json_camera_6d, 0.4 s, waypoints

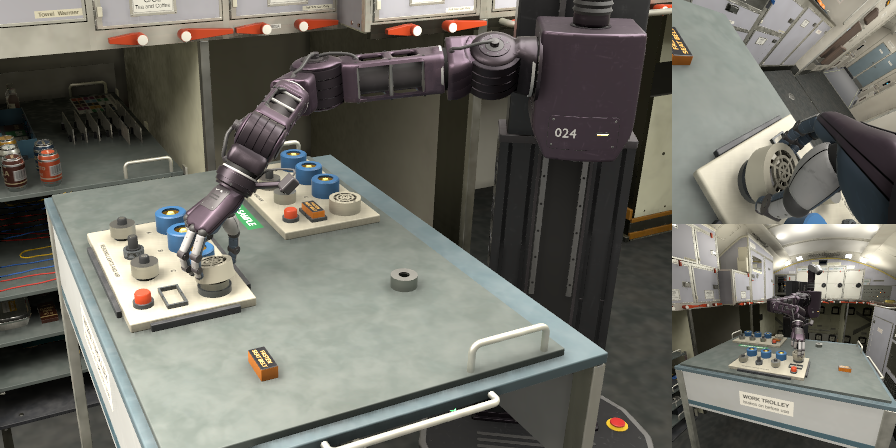R -184 60 1250, -5 89 45, -72 27 -63, 52, tips 12 6 104, 20 70 105, 5 71 105, -9 36 47, -18 35 43. Base. Camera 1438, 0 -91 -41
{"arm": {"position": [-0.184, 0.060, 1.250], "rotation": [0.690, 0.355, -0.631, -0.722, 0.274, -0.635], "gripper": 0.052, "thumb": [0.012, 0.006, 0.104], "index": [0.020, 0.070, 0.105], "middle": [0.005, 0.071, 0.105], "ring": [-0.009, 0.036, 0.047], "little": [-0.018, 0.035, 0.043]}, "base": [0.000, 0.000, 0.000]}

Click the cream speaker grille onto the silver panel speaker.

{"arm": {"position": [-0.182, 0.069, 1.252], "rotation": [0.665, 0.519, -0.536, -0.720, 0.256, -0.645], "gripper": 0.037, "thumb": [0.013, 0.024, 0.103], "index": [0.019, 0.061, 0.105], "middle": [0.005, 0.062, 0.103], "ring": [-0.009, 0.036, 0.046], "little": [-0.018, 0.034, 0.043]}, "base": [0.000, 0.000, 0.000]}
